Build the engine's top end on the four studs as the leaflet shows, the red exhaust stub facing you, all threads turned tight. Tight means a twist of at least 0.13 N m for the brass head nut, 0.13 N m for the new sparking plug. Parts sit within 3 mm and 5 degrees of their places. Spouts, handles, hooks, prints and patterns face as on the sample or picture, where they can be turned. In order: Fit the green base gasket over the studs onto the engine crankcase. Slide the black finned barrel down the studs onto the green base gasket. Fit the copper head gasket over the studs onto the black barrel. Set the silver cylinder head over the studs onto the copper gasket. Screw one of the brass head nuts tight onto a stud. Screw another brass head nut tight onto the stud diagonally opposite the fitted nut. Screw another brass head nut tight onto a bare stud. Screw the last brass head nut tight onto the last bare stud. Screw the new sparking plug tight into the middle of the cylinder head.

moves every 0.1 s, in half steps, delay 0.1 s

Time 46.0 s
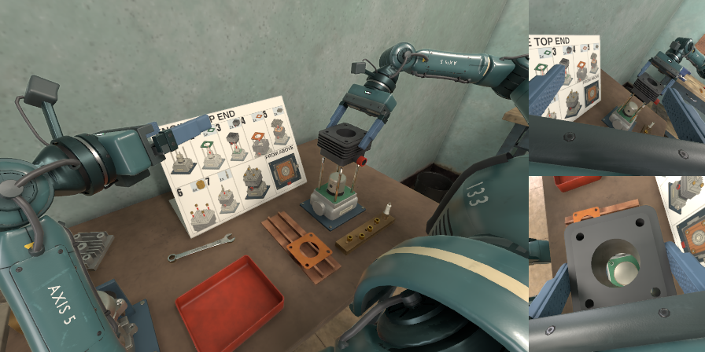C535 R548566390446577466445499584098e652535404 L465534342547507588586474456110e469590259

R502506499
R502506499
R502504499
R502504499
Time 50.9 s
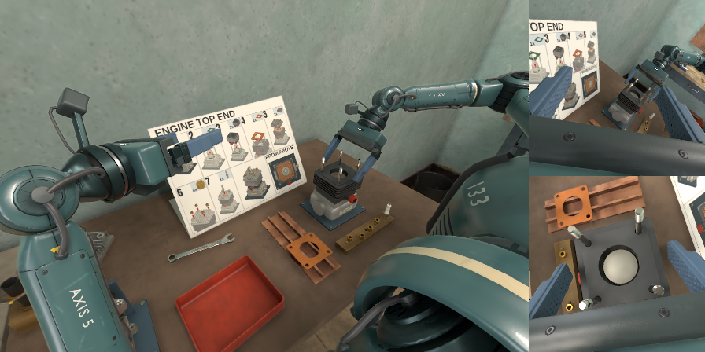C535 R550585391444577469450499587107e657542404 L473543342551515585585476453095e472594257

R566452550499560506500 L580590508480524522500
R576482557499564506500 L580592508479526526500
R580502560499566504500 L579592508478526527500
R580508560499566504500 L577592505480526530500e502506509
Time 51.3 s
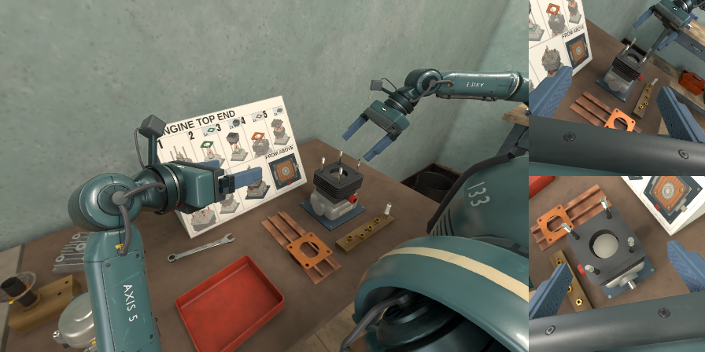C535 R564577401433574495492499600107e677543394 L490562345560536571579483441095e473597256

R580510558499566504500 L575590505482526530500
R582510558499568504500 L575590507484526531500
R586510559501568502500 L575590507486526531500
R590508560501564502500 L575590505486526529500
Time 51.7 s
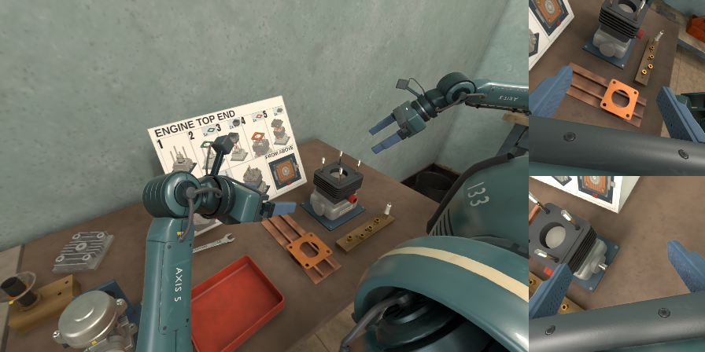C535 R581579414436571527539500592107e691550383 L506581346562558554570491429095e473598260

R584508557501556502500 L573588506489524528500
R574508548501544502500 L570586508491520527500
R552506532500528500500 L562574508495516521500
R532504519500516500500 L550562505496512515500
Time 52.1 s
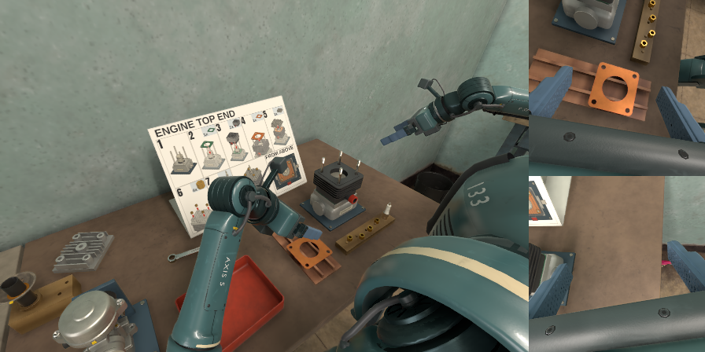C535 R598581425448570550570501571107e697555375 L521599348556573539559498419095e476602267

R514502510 L528546503
L510532501500502502500
L500516498
hold
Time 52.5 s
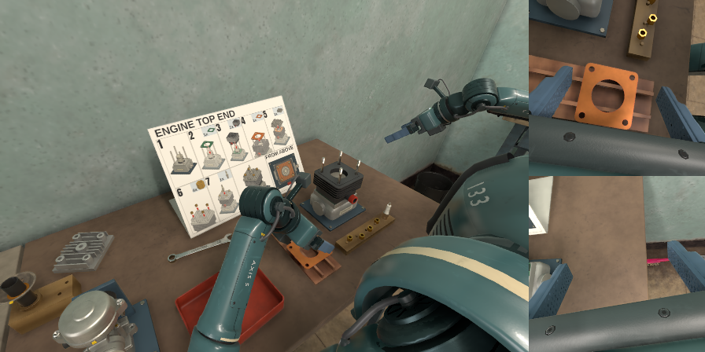C535 R600581427451570552573501568107e698555374 L526608349553577536555500417095e477604267

hold
hold
L500506502
L500516502
L499530504
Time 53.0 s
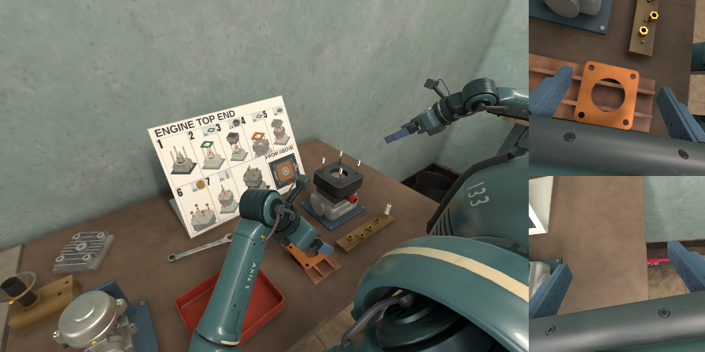C535 R600581426451570552573501568107e698555374 L526609349553577536555500417095e478604266

L497540503501498502500e514516485
L497540503
L500534502
L500526502
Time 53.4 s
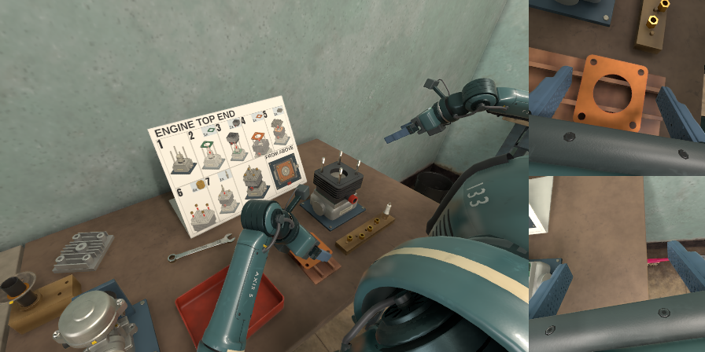C535 R600581426451570552573501568107e698555374 L526616350552577537556501417095e480607264

L500518500
L500510500
hold
L500500500
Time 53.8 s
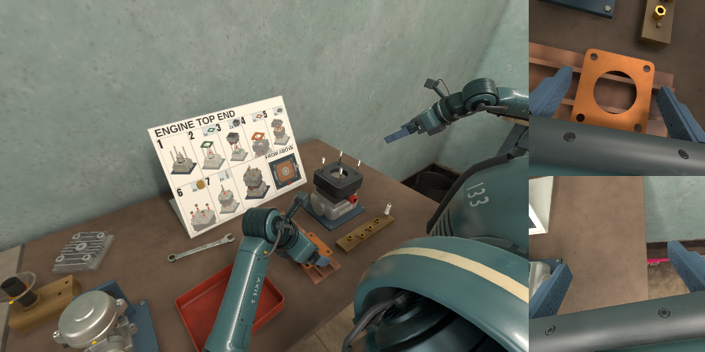C535 R600581426451570552573501568107e698555374 L526620350552577536556501417095e481608262

L500500500500500500483
hold
hold
hold
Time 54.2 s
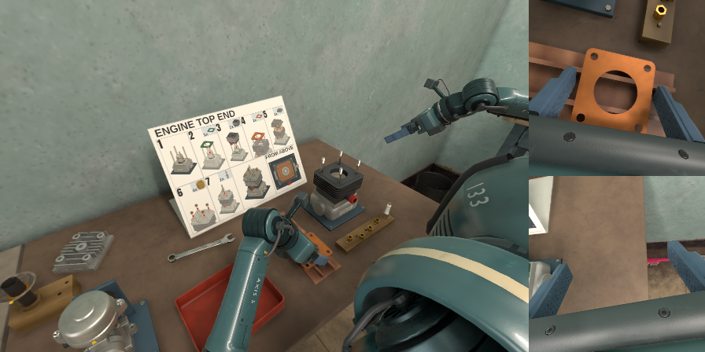C535 R600581426451570552573501568107e698555374 L526620350552577536556501417082e481608262

L500498500
L500494500
L500488500500500500496
L500478500
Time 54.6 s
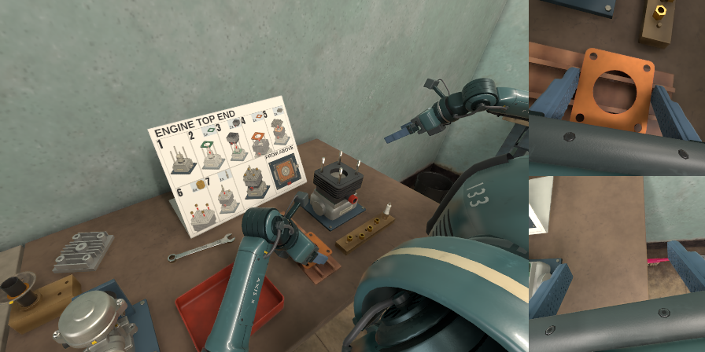C535 R600581426451570552573501568107e698555374 L526620350552577536556501417081e481607263

L500472500
L500474500
L500482500
hold
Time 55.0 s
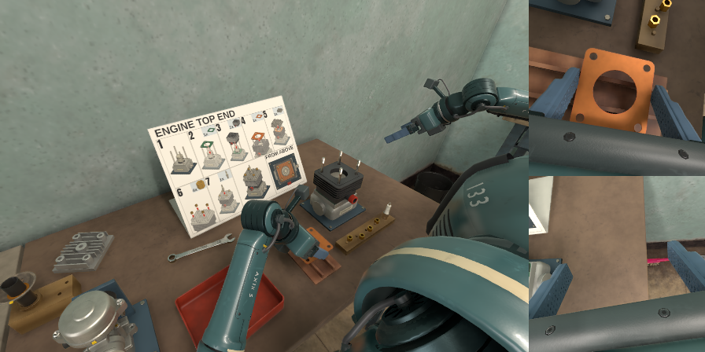C535 R600581426451570552573501568107e698555374 L526615350552577537556501417081e479606265

hold
hold
L500490500
L500476500
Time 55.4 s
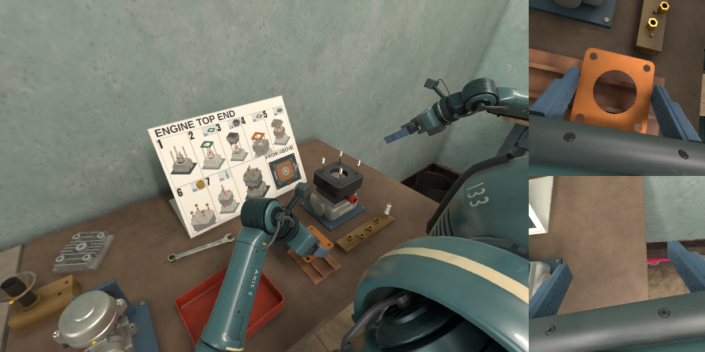C535 R600581426451570552573501568107e698555374 L526614350552577536556501417081e479606265

L500454500
L501434502
L506412510
L513402520
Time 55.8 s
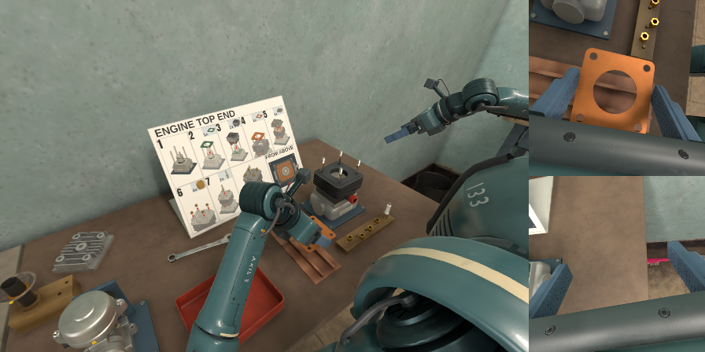C535 R600581426451570552573501568107e698555374 L526603350552577537556501417081e477603270

L522404537
L532412554
L540426570
L547442580502500499500e529464611
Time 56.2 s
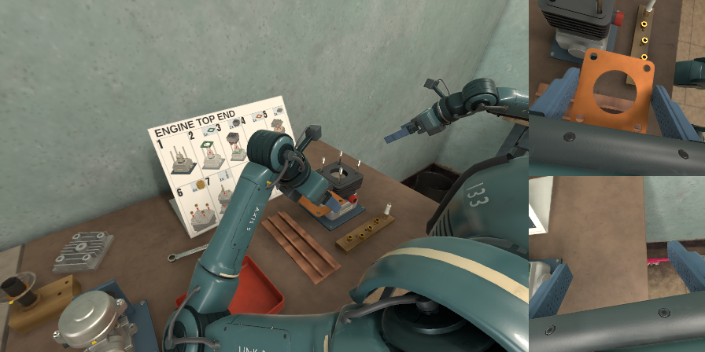C535 R600581426451570552573501568107e698555374 L533582361552577536556501417081e475593296

L550456587e540468601
L551464590
L553466592
L551472590
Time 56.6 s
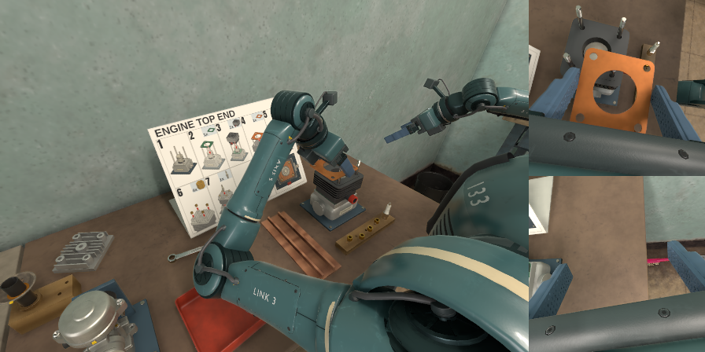C535 R600581426451570552573501568107e698555374 L544573379553577536556501417081e484585316

L543494575
L529518555
L515528529
L504526509
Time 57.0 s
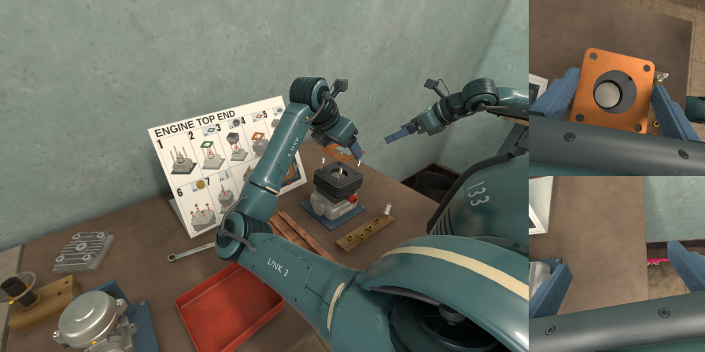C535 R600581426451570552573501568107e698555374 L551574391553576536556501417081e490582324

L500516500
hold
hold
hold
L498508501
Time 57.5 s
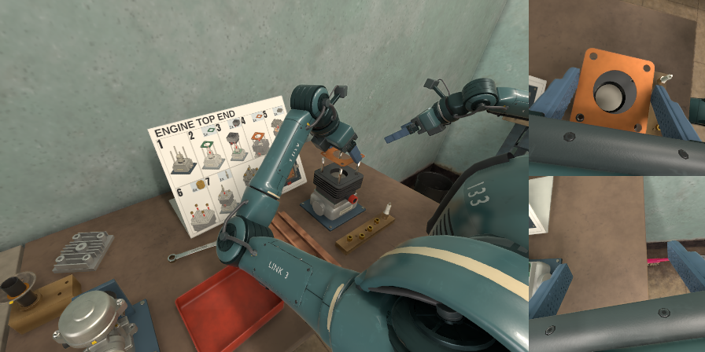C535 R600581426451570552573501568107e698555374 L551576391553576537556501417081e490584323

L498514501
L500516502
L500514500
L500512498
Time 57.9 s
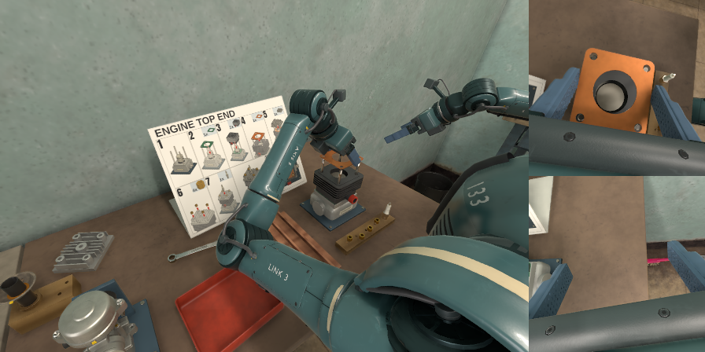C535 R600581426451570552573501568107e698555374 L551579392553576537556501417081e490585322

L500510500
L500506500
hold
hold
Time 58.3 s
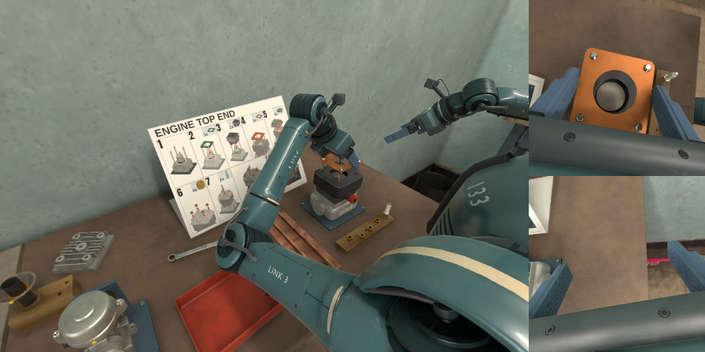C535 R600581426451570552573501568107e698555374 L550581392553576537556501417081e490586321

hold
L500506500
L500514500
L500524500
L500530500
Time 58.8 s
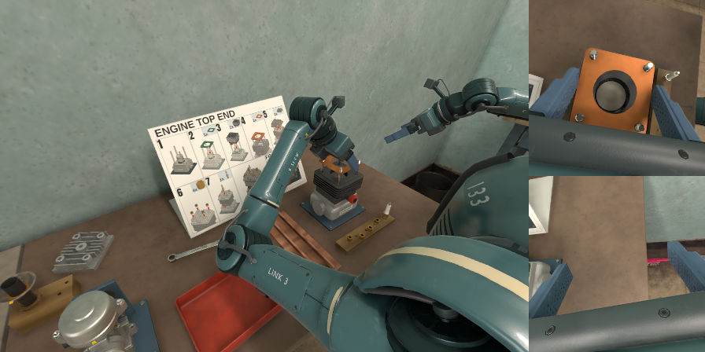C535 R600581426451570552573501568107e698555374 L550584392553576537556501417081e490588320

L500530500
L500526500e504520491
L500520500
L500514500500500500510
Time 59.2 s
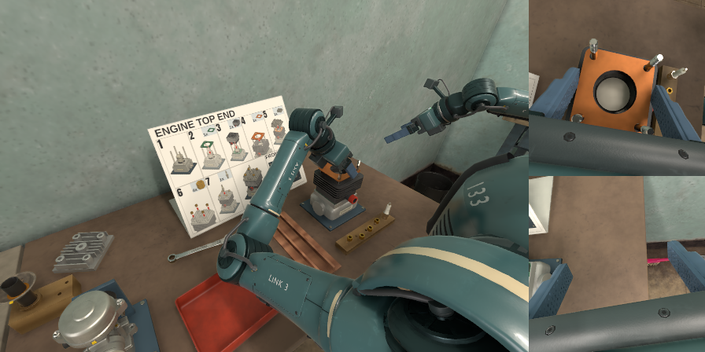C535 R600581426451570552573501568107e698555374 L551589392553576537556501417081e490592318

L500506500
hold
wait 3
L500490500
L500478500
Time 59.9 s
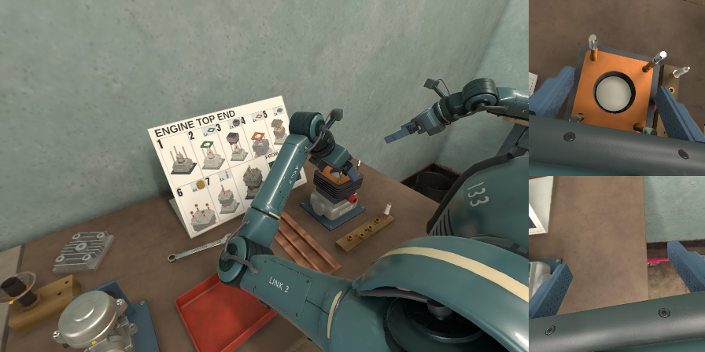C535 R600581426451570552573501568107e698555374 L550590392553576537556501417091e490592318

L500456502500498500500
L498436501500494500500
L492416498500486500500
L485406494500478500519
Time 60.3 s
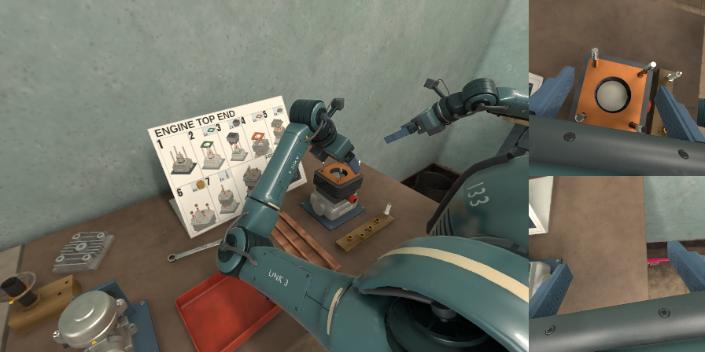C535 R600581426451570552573501568107e698555374 L550580392552576538559501419091e489584322

L462414480500472498500e481460503
L437434465502470499500e466476479
L415464451502468500500e454494455
L408486447500466500500e439494433
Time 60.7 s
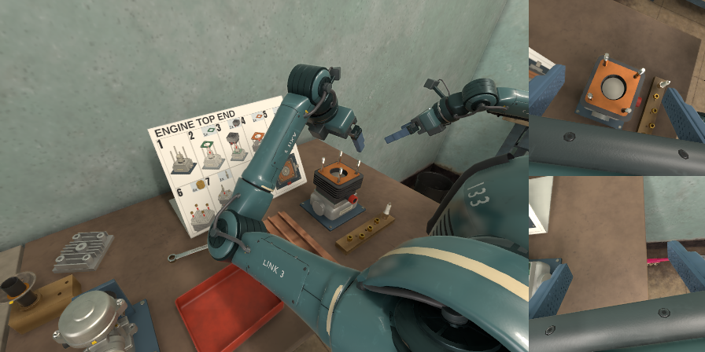C535 R600581426451570552573501568107e698555374 L543564388545576548572501430110e485579321

L405500445499464498500e433494417
L405502445500462498500
L405502445500460500500
L403502444500460500500
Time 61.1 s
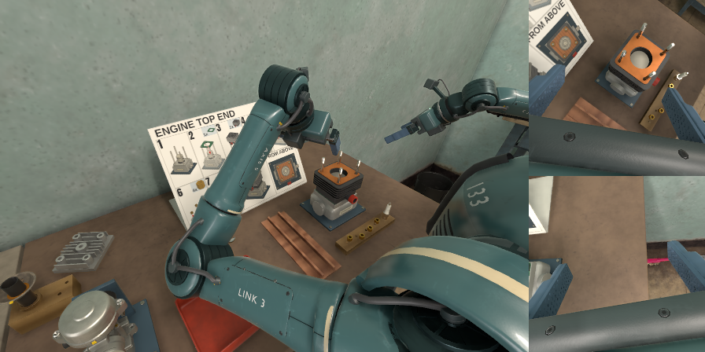C535 R600581426451570552573501568107e698555374 L520563374529575560589501455110e470578301

L403502444500458500500
L403502444500458500500
L403500444500456500500
L401500444500456500500e483498413
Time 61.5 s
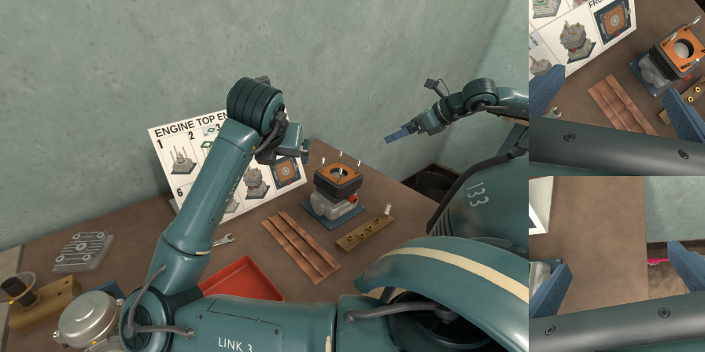C535 R600581426451570552573501568107e698555374 L500563362510574566599501484110e464578282

L401502444500454500500e489498415
L401502444502454500500e495494416
L398502449502454500500
L394504454500454500500
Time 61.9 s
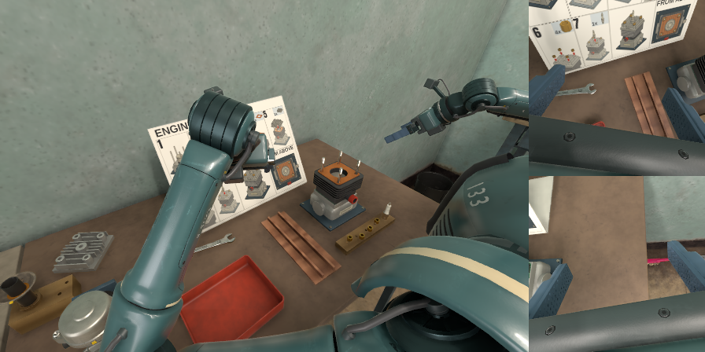C535 R600581426451570552573501568107e698555374 L479563350488573567598500518110e463577264

L390506461500452502500
L389508467501452502500
L387510475501454502500
L385512483502454500500
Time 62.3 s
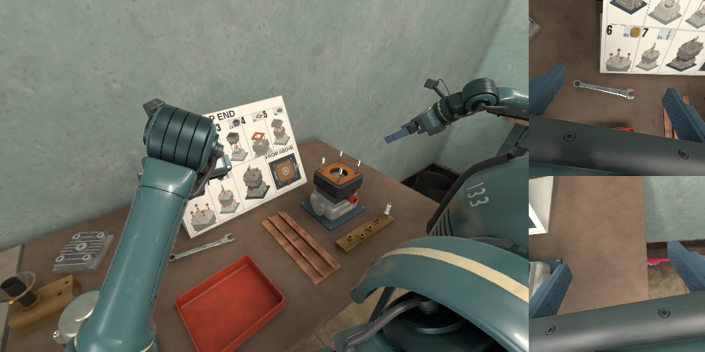C535 R600581426451570552573501568107e698555374 L456564342466573560587500550110e464574253

L387514491500454500500
L386516500500454502500
L388516508501454502500
L389518515501456502500
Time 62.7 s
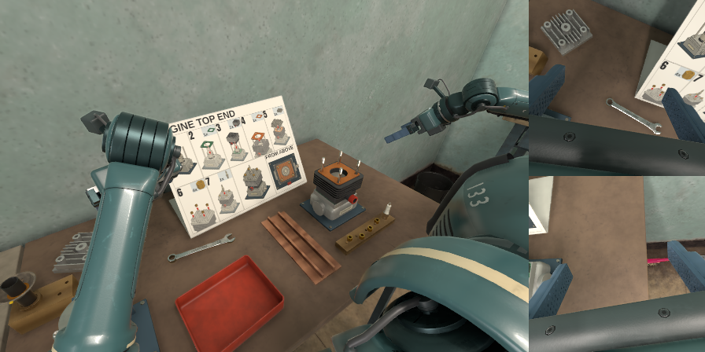C535 R600581426451570552573501568107e698555374 L432567340448572545565500576110e463574257

L392518520501458502500
L393518524501458502500
L394518526501460502500
L396520525500462502500e499480570
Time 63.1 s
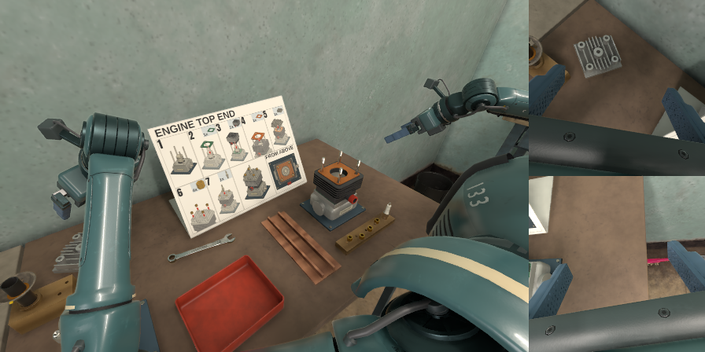C535 R600581426451570552573501568107e698555374 L412571343437572530542499591110e462575267

L398526525500464502500e497460561
L403532523501466504500e498452557
L419548518501468504500e502462556
L436566517501472502500e505468551
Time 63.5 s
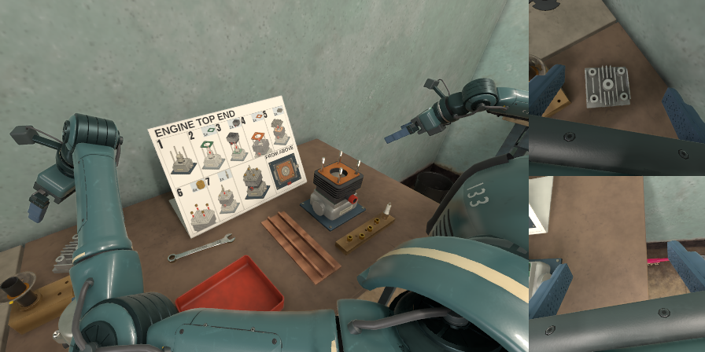C535 R600581426451570552573501568107e698555374 L390577348431572512517500599110e462568281

L458580512501476502500e506482541
L476582506502478500500e510496532
L491580502502486500500e505510522
L500572502500492500500
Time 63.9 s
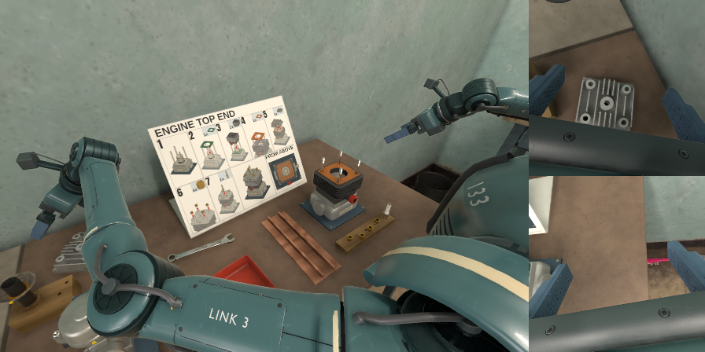C535 R600581426451570552573501568107e698555374 L380594350430571498496499600110e463565291

L502554500
L501532502
L500514500
hold
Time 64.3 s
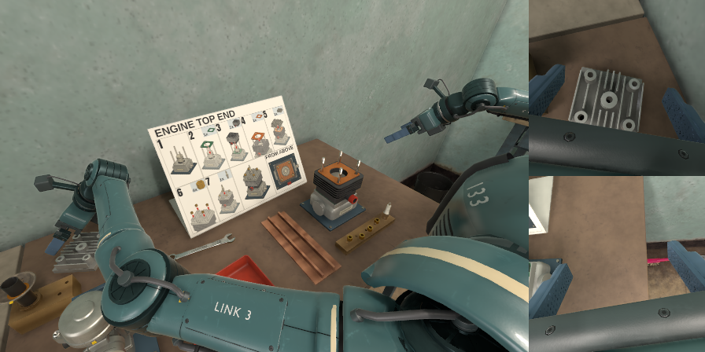C535 R600581426451570552573501568107e698555374 L380604350430571496494500600110e464568292

hold
L502506500
L502516500
L500530498
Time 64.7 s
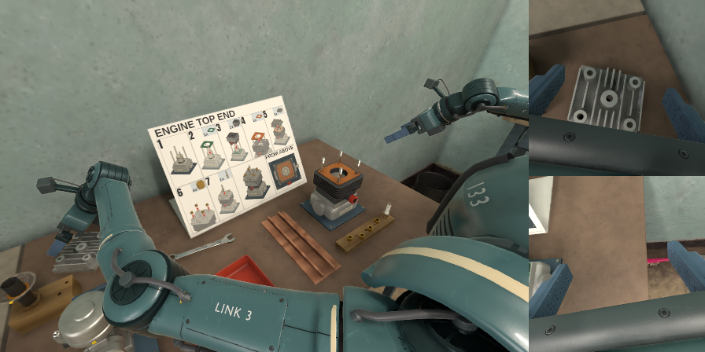C535 R600581426451570552573501568107e698555374 L380606350430571496494500600110e464569291

L500540498500498500500
L500542498e503508503
L502536500e501502502
L500530500
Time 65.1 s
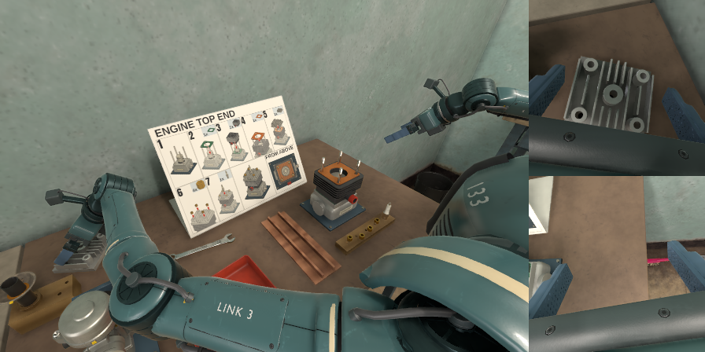C535 R600581426451570552573501568107e698555374 L380613350429571495493500600110e465571292

L500528500
L500524500
L500518500
hold
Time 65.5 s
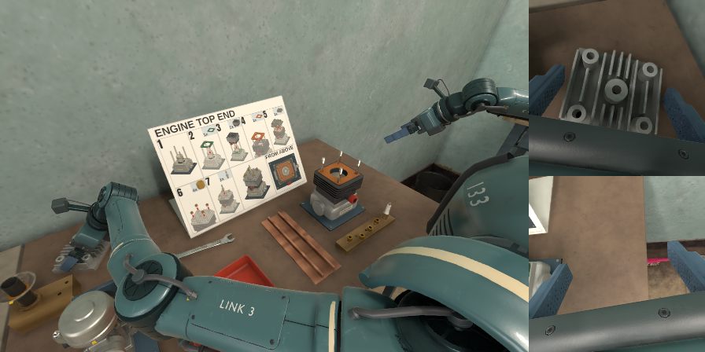C535 R600581426451570552573501568107e698555374 L380619350429571495493500600110e466572293

L500502500
hold
L500500500500500500481
hold
hold
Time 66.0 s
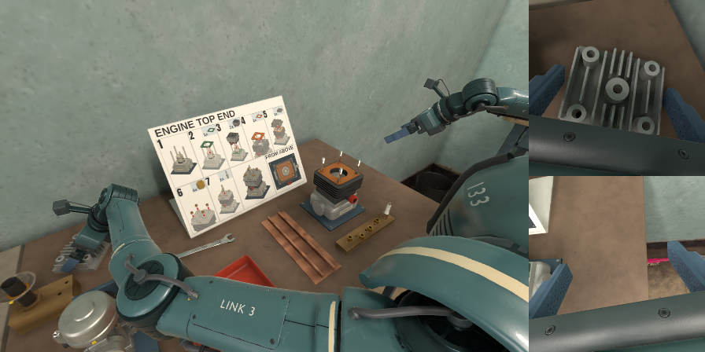C535 R600581426451570552573501568107e698555374 L380620350429571495493500600103e466572293

hold
hold
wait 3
L500488500
L500474500
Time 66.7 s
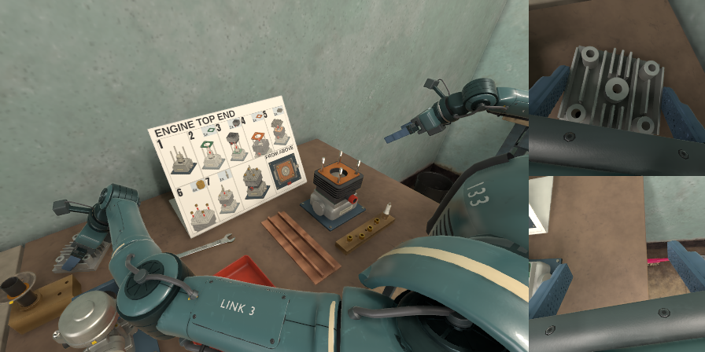C535 R600581426451570552573501568107e698555374 L381619350430571495493500600100e466572293

L500450500
L500430498
L502406500500502500500
L502394500500504500500
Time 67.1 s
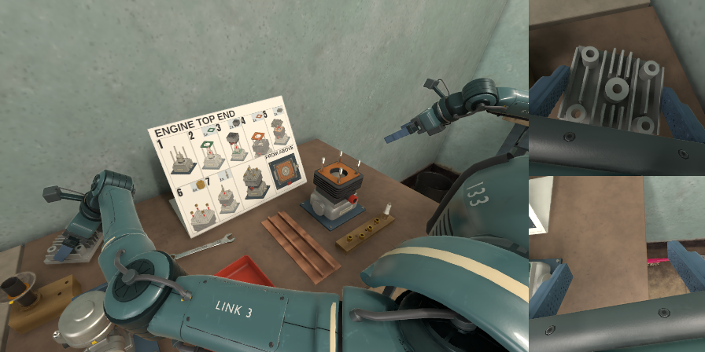C535 R600581426451570552573501568107e698555374 L381605350430571496494500600100e464567291

L508388500500506500500
L518388501500510500500
L538394497500514500500
L557406496502516500500
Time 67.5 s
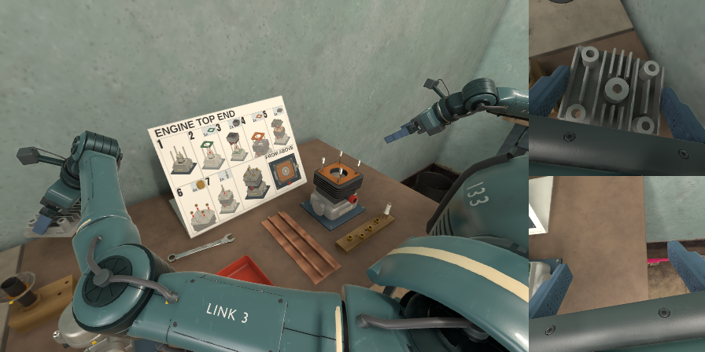C535 R600581426451570552573501568107e698555374 L383585350430571500500500600100e462560288

L576424493500518500500
L591440490500518500500
L602460487500520500500
L609474487500520500500
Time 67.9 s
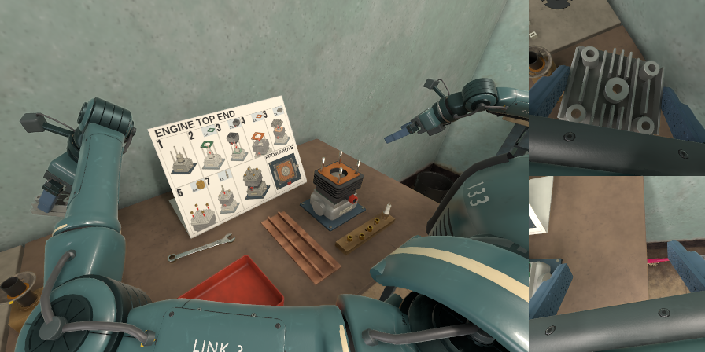C535 R600581426451570552573501568107e698555374 L403568348429570511515499599100e460556273

L613486488499520498500
L616492491499522498500
L616496493500522498500
L617498495500522498500
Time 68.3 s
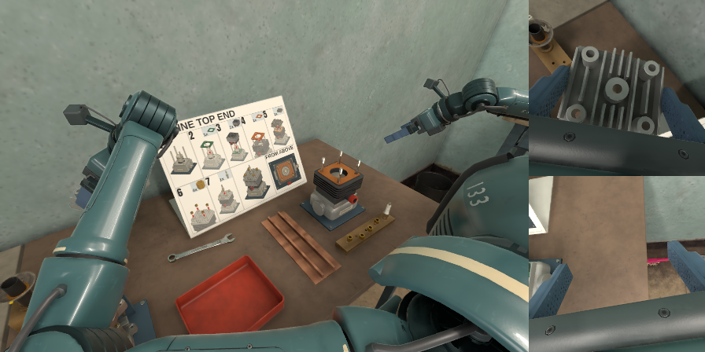C535 R600581426451570552573501568107e698555374 L426565345432570522530499595100e460556263

L618498499500522498500
L618498506500524498500
L617500510500524500500
L616502513500524500500e498494524
